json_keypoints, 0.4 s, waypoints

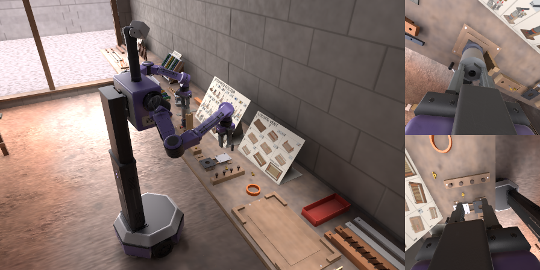R 330 -500 253, 0 0 -100, -100 9 0, 41. L 436 117 210, 0 0 -100, 24 -97 0, 36. Base. Camera -500 -1548 1131, 46 71 -52, 84 -55 -1
{"right": {"points": [329.9, -499.5, 373.4, 359.9, -502.3, 253.3, 299.4, -496.9, 253.4]}, "left": {"points": [435.3, 116.4, 329.6, 442.4, 89.7, 209.5, 429.2, 143.9, 209.6]}, "base": [0.0, 0.0, 0.000]}

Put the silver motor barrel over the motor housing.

{"right": {"points": [329.7, -499.3, 373.4, 360.0, -502.2, 253.4, 299.5, -496.8, 253.4]}, "left": {"points": [435.4, 116.4, 317.6, 441.3, 94.6, 197.6, 430.4, 139.1, 197.7]}, "base": [0.0, 0.0, 0.001]}
